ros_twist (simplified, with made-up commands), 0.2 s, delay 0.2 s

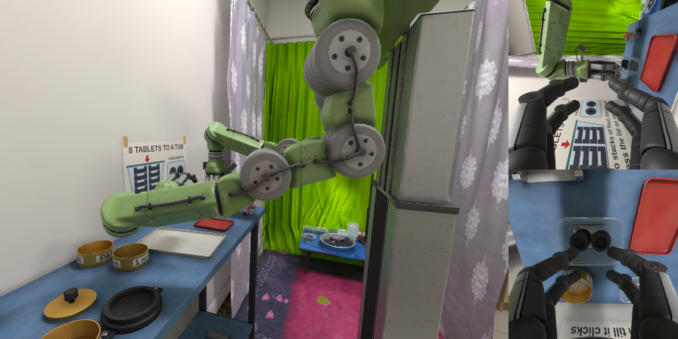R 517 -196 85, 0 0 -100, -4 100 0, 37, tips 19 -27 146, 18 26 146, -18 26 147, -18 -26 147. L 488 59 164, 0 -100 0, 0 0 -100, 39, tips 18 27 147, 18 -27 147, -18 -27 147, -18 27 146. Base. Camera 99 698 338, 27 -95 -15, -96 -28 3

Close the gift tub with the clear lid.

right_twist: {linear: {x: 0.081, y: 0.095, z: 0.001}, angular: {x: -0.01, y: -0.04, z: 0.07}}
right_gripper: {position: 0.090}
right_thumb: {thumb_x: 0.000, thumb_y: -0.054, thumb_z: 0.000}
right_index: {index_x: 0.000, index_y: 0.054, index_z: 0.001}
right_middle: {middle_x: 0.000, middle_y: 0.052, middle_z: 0.001}
right_ring: {ring_x: 0.000, ring_y: -0.057, ring_z: 0.001}
left_twist: {linear: {x: 0.000, y: 0.000, z: 0.000}, angular: {x: 0.00, y: 0.00, z: 0.00}}
left_gripper: {position: 0.039}
left_thumb: {thumb_x: 0.000, thumb_y: 0.000, thumb_z: 0.000}
left_index: {index_x: 0.000, index_y: 0.000, index_z: 0.000}
left_middle: {middle_x: 0.000, middle_y: 0.000, middle_z: 0.000}
left_ring: {ring_x: 0.000, ring_y: 0.000, ring_z: 0.000}
cmd_vel: {linear: {x: 0.000, y: 0.000}, angular: {z: 0.00}}
